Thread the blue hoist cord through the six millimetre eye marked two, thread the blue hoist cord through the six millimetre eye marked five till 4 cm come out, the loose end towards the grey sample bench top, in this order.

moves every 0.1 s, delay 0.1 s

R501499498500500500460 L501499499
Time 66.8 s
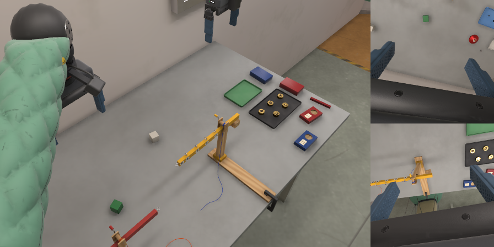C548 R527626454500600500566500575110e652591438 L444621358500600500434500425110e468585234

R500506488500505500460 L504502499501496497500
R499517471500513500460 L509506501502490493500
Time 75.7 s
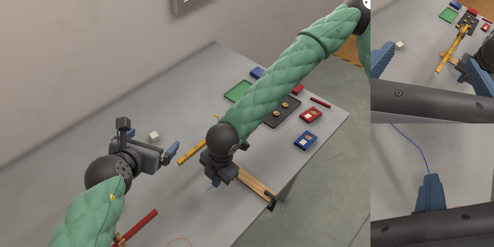C548 R525708377499600500571500429000e620601439 L481651374531547583594500465110e463599204

R510462517500494499500 L508505503500500500460
R508464520500494500500 L516511506500500500460
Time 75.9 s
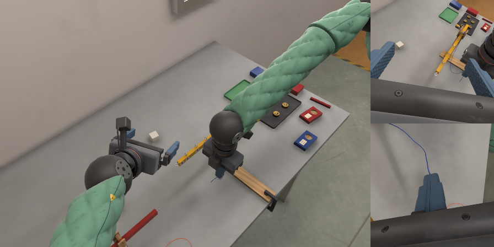C548 R527700380500600500574500433000e627599439 L481651374531547583594500465100e463599204

R506469524500493500500 L523516508500500500460
R504472529500493500500 L525518509500501500460
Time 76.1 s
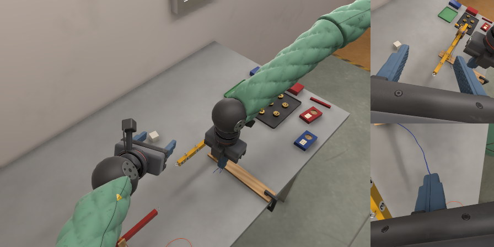C548 R528693384500600500577500436000e633598440 L485654376531547583594500465070e463598206

R502477531500493500500e515505505 L525519509500501500460
R499479532501493500500 L524519509500500500462
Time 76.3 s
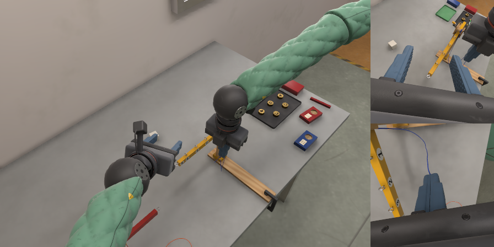C548 R529688391500600499580500440000e638599441 L490658378532547582593500465047e462598210

R498481531501492500500 L525518508
R498483530500493500500 L524518508
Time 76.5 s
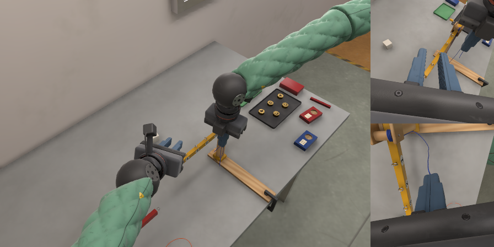C548 R528684397500600500583500445000e642599442 L495663379531547583594499465020e462597214

R496490524500495500500 L525519508500501500500
R493497518 L524518508
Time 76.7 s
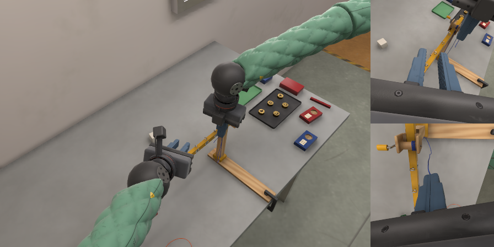C548 R527681403500600499586500449000e645601443 L500667381531547582594499465020e462595218

R491502513 L524518508
R491503511e488503501 L524518508
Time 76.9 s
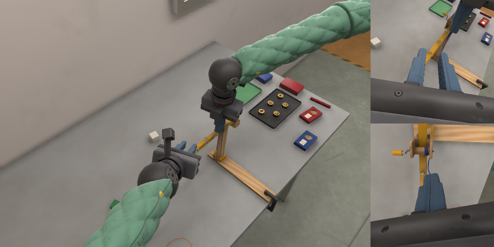C548 R526681407500600500586500450000e645602444 L504671383532547582593499464020e462595223

R491504511 L525518508
R492503510 L523517507
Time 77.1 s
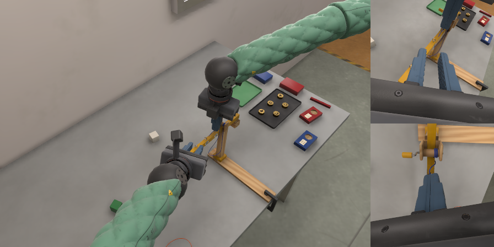C548 R523682409500600500586500450000e643602444 L509675385532547582593499464020e462594228

R495501506 L515511504
hold
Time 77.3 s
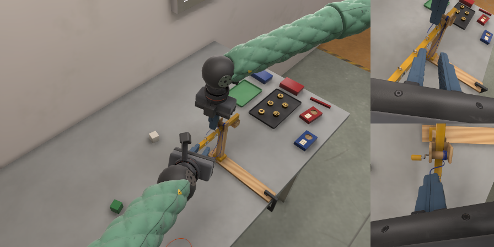C548 R522683412500600500586500450000e642603444 L514679387532547582593499464020e463593234

hold
hold
